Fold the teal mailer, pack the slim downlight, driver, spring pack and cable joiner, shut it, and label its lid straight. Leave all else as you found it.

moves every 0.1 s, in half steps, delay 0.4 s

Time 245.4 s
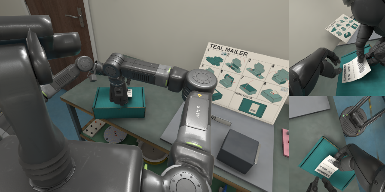C540 R482637405496569572508572431000t514543624i523554624m506553625r490543556l478542551e548586359 L482636428540591513414542472014t515467625i523439625m507439625r490460566l479461559e388622364

Lt499506501
Lt498509502
Lt498511503
Lt497513503
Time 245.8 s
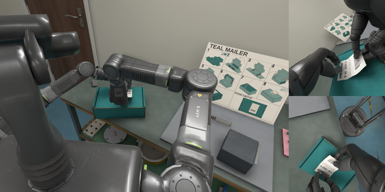C540 R482637405496569572508572432000t514543624i523554624m506553625r490543556l478542551e548586359 L481641427541590513414543472008t516461623i523439625m507439625r490460566l479461559e388625363

Rt500506498i499498499m500497499 L499508497t497514503
Rt501500500i500499500m500499500 L499510497t496515503
Rt500499500i500501500m500501500 L499512497t496516503
R501496498t500499500i500502500m500502500 Lt496517503
Rt500498500i500503500m500503500 Lt497518504
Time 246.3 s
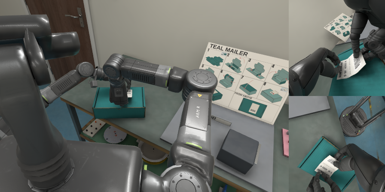C540 R482637405496569572508572431000t514543624i523554624m506553625r490543556l478542551e548586359 L481641428541590513414543472007t517461622i523439625m507439625r490460566l479461559e388626363

R500496500t500497500i500503500m500504500 Lt497519504
R501496491t500493500i500506500m500507500r500498504l501498502 Lt497520504
R502494473m500507500r500499503l501498503 Lt496521504
R501496452i500504500m500506499r500498507l501498506 Lt496522503
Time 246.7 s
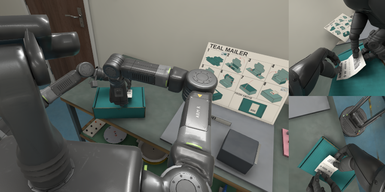C540 R482637405496569572508572431000t515541624i523556625m506554625r490543556l478542551e548586359 L481641427541590513414543472008t516462622i523439625m507439625r490460566l479461559e388626363

R494498431499502502500i500502500r500500504 Lt495522503
R490508424496504502500i500503501m500499500r500500504
R487522429495504504500r500500502l500500502 Lt496521503
R482540448495504504500t500499500r500500502l500500502 Lt497521503
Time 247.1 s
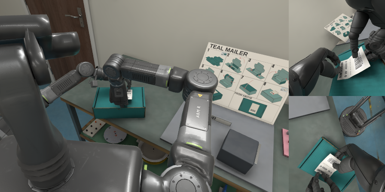C540 R482637404496569572508573432011t514535624i524562625m506561626r490542558l479540553e548586358 L481641428541590513414543472010t517464623i523439625m507439625r490460566l479461559e388626363

R478554475e487524506 Lt498521503
R478554498i501500500m500499500r500499501 L496520491t498522502
R482542510i501499500r500499501l500500501 L497520475e479506492
R488524512i500497500r500499501 L498520461
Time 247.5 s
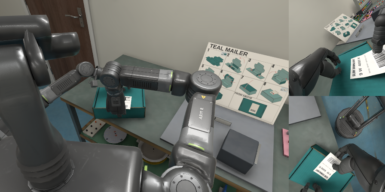C540 R480639390497570572505572430015t515534624i523565626m506562625r490542563l479539557e551587358 L482640427541590513414543472012t514466624i523439625m507439625r490460566l479461559e388625363

R496512507t500504499i499497499 L499518455t503523503
Rt500509497i499494498m500496498r500500498l501500498 L501518452t506523503
R500498500t501511497i499494498m500495498r500500497 L501520452t509522503
Rl501500497 L502520450t511521503
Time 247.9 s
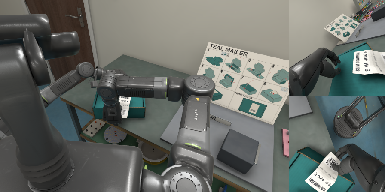C540 R476649388497570571504571430016t516532624i524565626m506562625r490541565l479539559e548592359 L482640426541590514414543472012t510465624i523439625m507439625r490460566l479461559e387625362

Rt501506498i499497499m500497499r500500497l501500497 L502520450t512520503
Rt500502500i500498500r500500497 L502520450t514519503
Rt500499500i500500501m500500501l500500498 L504520451t514518503
Rt499497502m500501501r500500497l500500498 L504522451t514517503
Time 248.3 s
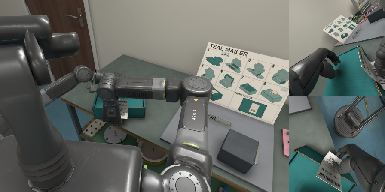C540 R475651389497571571504571429004t516539622i523560624m506558624r490540564l479539558e547593360 L482640418541590515414544472015t507469624i523439625m507439625r490460566l479461559e382626360

Rt499497501i500501500r500501498l500501498 L505522449t513516502
Rt499497502l500501499 L503522455t513516502
Rt499492502i501503501m500504501r500500506l500499505 Lt512516502
Ri501503501 Lt510516502
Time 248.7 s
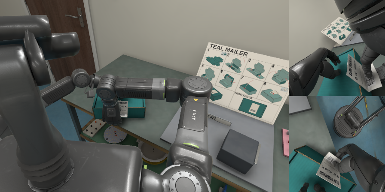C540 R475651389497571571504571429000t516543622i523558624m506556623r490540561l479539555e547593359 L482640410541590515414543472017t512470624i523439625m507439625r490460566l479461559e378627358

Ri501503501 L502518492t508515502
Rt500497500l500500502
Rt500497500r499500501 Lt507515502
Rt500502500i500497500m500498500 Lt506514502
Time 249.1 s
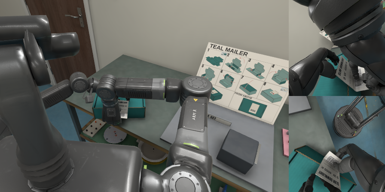C540 R475651389497571571504571429005t515538624i523559625m506558624r491541560l479540554e547593359 L482641404541590514414543472015t517469625i523439625m507439625r490460566l479461559e376628356

Rt500503500i500495500m500496500
Ri500494499m500495500r500500501 Lt505514502
Rt500504500i500494500m500495500 Lt505513502
Ri500495500m500495500
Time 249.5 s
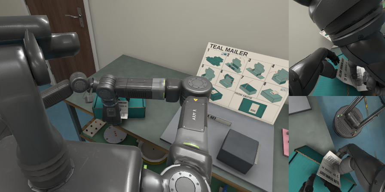C540 R475651389497571571504571429011t515535624i524561626m506561625r490540565l479539559e547593359 L482641404541590514414543472015t517469625i523439625m507439625r490460566l479461559e376628356

Rt500503500i500495500m500495500 Lt504513502
Rt500504500i499497500m500496500
Rt500502499i499498499m500499499 Lt504512502
Rt501508497i498496498m500498498r500500498l500501499 Lt504512502
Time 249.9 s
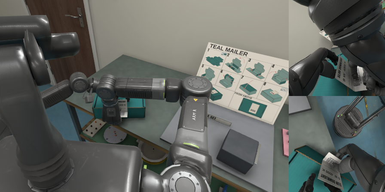C540 R475650389497571571504571429003t515538624i524556625m506556625r490540566l479539559e547593359 L482641403541590514414543472015t517468624i523439625m507439625r490460566l479461559e376628356

Rt501513495i498494497m500495497r500500497l501500497
Rt502513495m499494497l501501497 Lt503512502
R503496495i499494498r500500497 Lt503511502
R502496492r500500497l501501498
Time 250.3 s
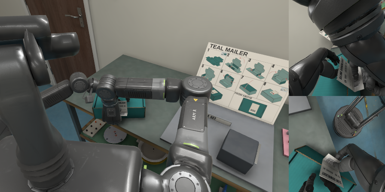C540 R475650389497571571504571429000t515539625i524552626m506552626r490540566l479539559e547593359 L482641403541590514414543472015t516468624i523439625m507439625r490460566l479461559e376628356

R503494490t501510496i499495498l500500498
R503494488t501507497i499496498m500496498r500500497l500500498
R502494485l500500498 Lt503511502
R502492480i499496499r500501497l500501498
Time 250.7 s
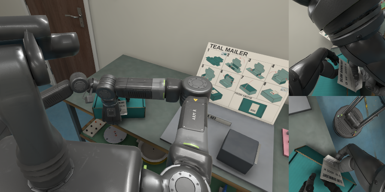C540 R475650388497571571504571429000t515541624i523552625m506552625r490540563l479540557e547593359 L482641403541590514414543472014t516468624i523439625m507439625r490460566l479461559e376628356

R502490480l500501498 Lt502510502
R502490480
R503494488t501508498r500501498l500501498
hold
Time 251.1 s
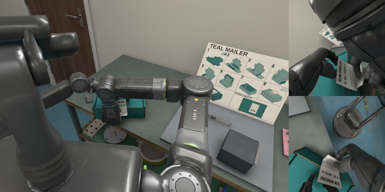C540 R475650386497571571504571429000t515541623i523551625m506552625r490540560l479540554e547593359 L482641403541590514414543472014t516468624i523439625m507439625r490460566l479461559e376628356

hold
Rr500502499 Lt502510503
hold
R502494492 Lt502509502
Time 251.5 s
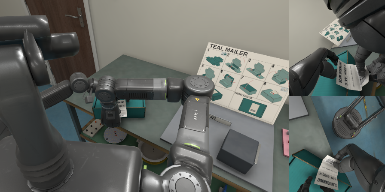C540 R475648383497571571504571430000t515540623i523551625m506552625r490541557l478541552e548592359 L482641403541590514414543472014t516467624i523439625m507439625r490460566l479461559e376628356

R501488482
R502478473
R503470467
R503460467
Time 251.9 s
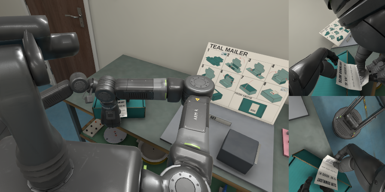C540 R475648383497571571504571429000t515540624i523551625m506552625r490543556l478542551e548592359 L482641403541590514414543472014t515467625i523439625m507439625r490460566l479461559e376628356

R503456472
R504452477
R503450479e500466496
R503460483t500509497m500497499
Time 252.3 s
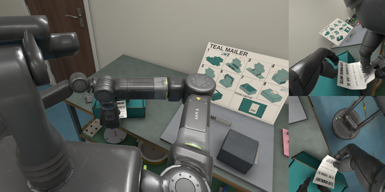C540 R476644378497571571504571429000t515540624i523551625m506552625r490543556l478542551e548590359 L482641403541590514414543472014t516467624i523439625m507439625r490460566l479461559e376628356

R501478491 Lt501510502
hold
hold
R503500499
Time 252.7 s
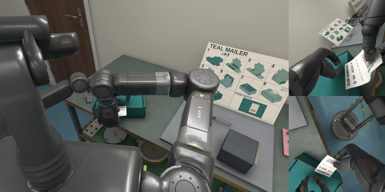C540 R476635373497571571504571429000t515540624i523551625m506552625r490543556l478542551e549584358 L482641403541590514414543472014t516467624i523439625m507439625r490460566l479461559e376628356

hold
hold
hold
hold
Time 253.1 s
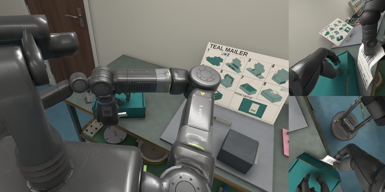C540 R476632372497571571504571429000t515541624i523551625m506552625r490543556l478542551e549583358 L482641403541590514414543472014t515467624i523439625m507439625r490460566l479461559e376628356

R503500499
hold
hold
hold
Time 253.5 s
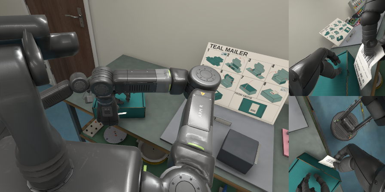C540 R476633372497571571504571429000t515541624i523551625m506552625r490543556l478542551e549583358 L482641403541590514414543472014t515467624i523439625m507439625r490460566l479461559e376628356

R503476499 L500498496
R501454503501502503500 L494478499
R501436510 L470464508499498502500t501509502
R502436520501504503500 L441460516t499500500
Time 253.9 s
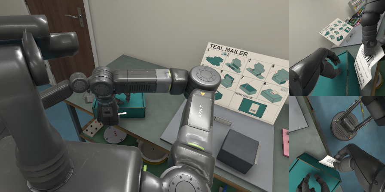C540 R476633372497571571504571429000t515541624i523551625m506552625r490543556l478542551e549583358 L482641403541590514414543472014t515467624i523439625m507439625r490460566l479461559e376628356

R503454541500504504500 L415470526500496504500t499493499
R506480564500504504500 L403480533500496504500t499492498e448474478
R509496575501504503500 L400486535497494505500
R509500578501504503500 L399486537497494505500
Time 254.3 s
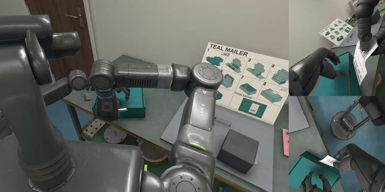C540 R476626374496571571502571429000t515541624i523551625m506553625r490543556l478542551e549579357 L480638404540591513414542472022t516476626i523439625m507439625r490460566l479461559e374626356

R507500574501504503500e493504503 L400486535497496505500
R509500575500504504500e491502504 L400486535499496506500
R509498575 L400484535499494506500
R510500573501504503500 L406486532
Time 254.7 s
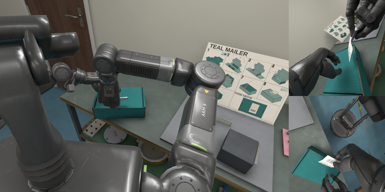C540 R477620385497571571499571429000t515541624i523551625m506552625r490543556l478542551e549578357 L461633410537592513414539468015t515468624i523439625m507439625r490460566l479461559e364622352

R509500566502504504500 L438490521499496502500
R506500552m500496498 L478496506499498502500
R505498531t500508497i500497499
hold
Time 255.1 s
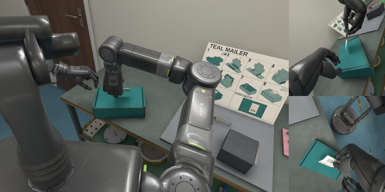C540 R478620401497571570495570429000t515541624i523551625m506552625r490543556l478542551e547579358 L440631418533593513413536465014t515468624i523439625m507439625r490460566l479461559e357618348

hold
hold
hold
R503498499
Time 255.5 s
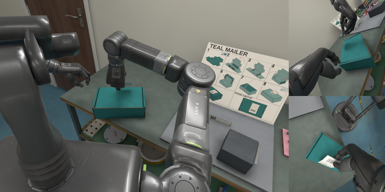C540 R479620412497571571493570429000t515541624i524551625m506552625r490543556l478542551e544581359 L432630421532594513414535463014t515468624i523439625m507439625r490460566l479461559e355617346

L503498499
L503500499
hold
hold
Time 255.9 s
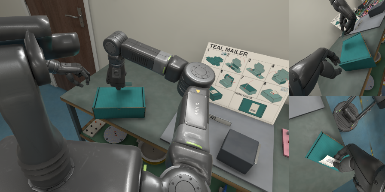C540 R479620412497571571493571429000t515541624i524551625m506552625r490543556l478542551e544581359 L432630420532594513414535463014t515468624i523439625m507439625r490460566l479461559e355617346

hold
R500512496 L537498504501502498500
R501524494 L572500508502504497500
R503532495 L592500510502506497500e550504541
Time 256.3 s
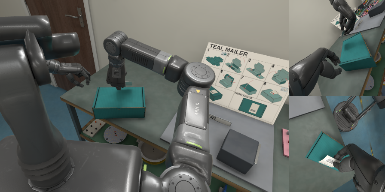C540 R479620413497571571493571429000t515541624i524551625m506552625r490543556l478542551e544581359 L432630421532594513414535463014t515468624i523439625m507439625r490460566l479461559e355617346

R503530495 L591500512502504497500
R503528488 L591498512502504497500
R502524480 L587500510502504497500
R502524478 L589498511503504495500
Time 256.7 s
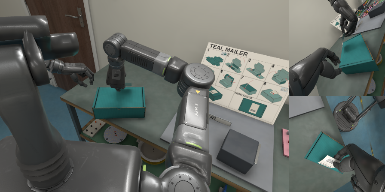C540 R479623412497571571493571429000t515541624i524551625m506552625r490543556l478542551e545582359 L439630422533593513414536465014t515468624i523439625m507439625r490460566l479461559e359618349

R503524479 L589500511503504495500
R502526480 L589500511502504497500
R502526485e508508498 L587502510502504497500
R501524487 L573518506502504497500
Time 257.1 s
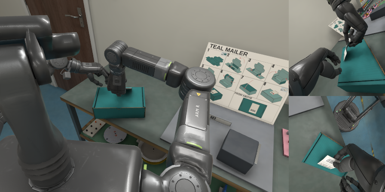C540 R480629410497571571493571429000t515541624i524551625m506552625r490543556l478542551e546585359 L457631425536592513413538468014t515468624i523439625m507439625r490460566l479461559e370619357

R502520489 L555536502e538514506
L530544497
R499502497 L510540494
L497534493
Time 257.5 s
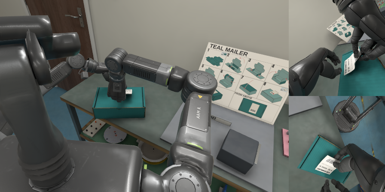C540 R480635407497570571493571429000t515541624i524551625m506552625r490543556l478542551e548588359 L475631427539591513413541471014t515468624i523439625m507439625r490460566l479461559e383620363

L490524494
R499498497499500502500 L491518495
L497514498500500500500t498506502
Lt498509503
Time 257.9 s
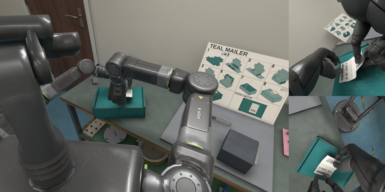C540 R480637406497571571493571429000t515541624i524551625m506552625r490543556l478542551e549589359 L482639428540591512414542472014t515468624i523439625m507439625r490460566l479461559e388623364

Lt498511504
Lt498513504
Rt500504499i499498499m500498499 Lt498514504
Rt501500500i500499500m500499500 Lt497516504
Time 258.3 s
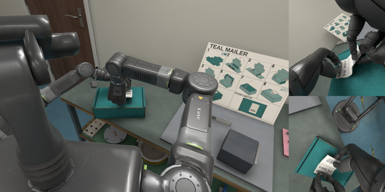C540 R480638406497571571492570429000t515541624i524551626m506552625r490543556l478542551e549589359 L481641427541590513414543472007t516460622i523439625m507439625r490460566l479461559e387625363

R501496498t500499500i500501500m500501500 Lt497517503
Rt500498500i500502500m500502500 Lt497518503
Rt500498500i500503500m500503500 Lt497519503
Rt500497500i500504500m500503500 Lt497520503
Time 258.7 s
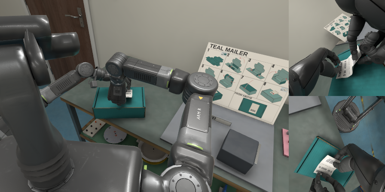C540 R480638406497571571492570429000t515540624i524551626m506552625r490543556l478542551e549589359 L481641427541590513414543472007t516461623i523439625m507439625r490460566l479461559e387625363

Rt500492500i501513500m500508500r500498504l500499503 Lt496521504
Rt500487500i501517500m500512500 Lt496522504
Rt500490500i501519498m500511499r500498507l501498506 L497514498t496522504
Ri499515498m500508499l500499504 Lt496523503
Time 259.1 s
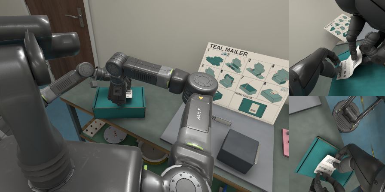C540 R480637406496571570492570429001t515538624i524553625m506555625r490543556l478542551e549589359 L481641427541590513414543472008t516462623i523439625m507439625r490460566l479461559e387625363

Ri498511498l500500503 Lt496523503
Ri499499501m500504499r500500502l500500502 Lt495524502
Ri500493501r500500502 Lt495525502
Ri500492502
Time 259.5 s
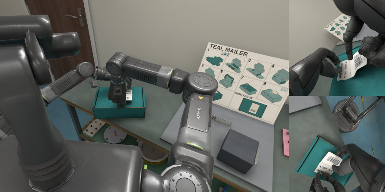C540 R480638407496571571492570429024t515527624i525566625m506567626r490541560l478540554e549589359 L482640427541590513414544472010t516463624i523439625m507439625r490460566l479461559e387625363

R499494497m501501500r500500502l501500501 Lt495524502
R499494497m501500500 Lt495524502
R499494497
R499494497m500499500l500499501 Lt495524503
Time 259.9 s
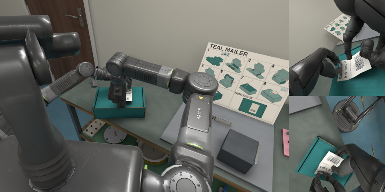C540 R480637406497571571492570429031t515526624i524573625m506570625r490541564l478540558e549589359 L482640427541590513414544472012t516465624i523439625m507439625r490460566l479461559e387625363

R499494497m499498500
R500494496
R500496496
R499496497
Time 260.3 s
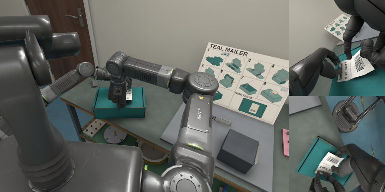C540 R480637406497571571492570429029t515525624i523568626m507571625r490541566l479540559e549589359 L482640427541590513414544472013t515467623i523439625m507439625r490460566l479461559e388625363

Lt495523502
hold
hold
hold
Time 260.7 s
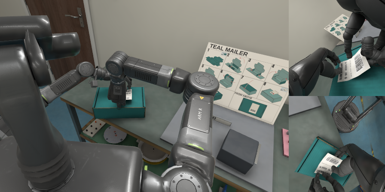C540 R480636405496571571492570429028t515525624i523568626m506569625r490541566l479539560e549588358 L482640427542590513414544472013t515467624i523439625m507439625r490460566l479461559e388625363

hold
R497498501 Lt495523501
hold
hold
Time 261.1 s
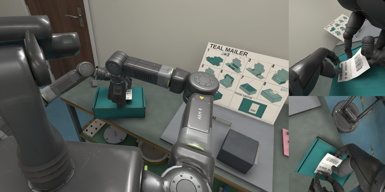C540 R480636405496571571492570429028t515525624i523568626m506569625r490541566l479539560e549588358 L482640427542590513414544472013t515467624i523439625m507439625r490460566l479461559e388625363

R498498499
hold
Lt495522503
R500498493
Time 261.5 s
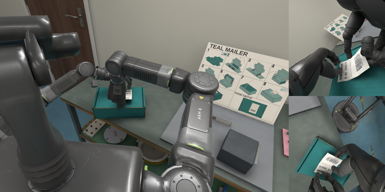C540 R480636405496571570492570429028t515525624i523568626m506569625r490541566l479539560e549588359 L482640427541590513414543472013t515467624i523439625m507439625r490460566l479461559e388625363

R501498482
R501500468501500498500
R502500454
R501502440500496496500
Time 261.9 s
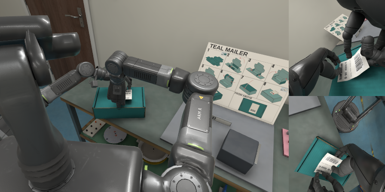C540 R480636405496571571492570429028t515525624i523568626m506569625r490541566l479539560e549588359 L482640427541590513414543472013t515467623i523439625m507439625r490460566l479461559e388625363

R499502432501490491500
R493514438500488488500
R489532452499490490500
R482550471 L493520491t495521502
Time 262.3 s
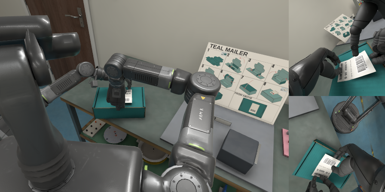C540 R480636399497570571493571430028t515525624i523568626m506569625r490541566l479539560e551588358 L482640427541590513414544472013t515467624i523439625m507439625r490460566l479461559e388625363

R481558489499498497500e481524508 L494518478
R483554501e481522508 L494518466t496522503
R487536511 L496516460
R491520511 L498518457t503522503
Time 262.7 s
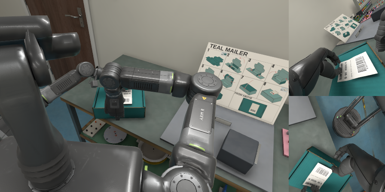C540 R479639387497570571502571430028t515525624i523568626m506569625r490541566l479539560e551589358 L482640427541590513414543472013t515467624i523439625m507439625r490460566l479461559e388625363

L501518456t507521503
L501520456t510520503
L502520457t512518503
L503518453t516518504
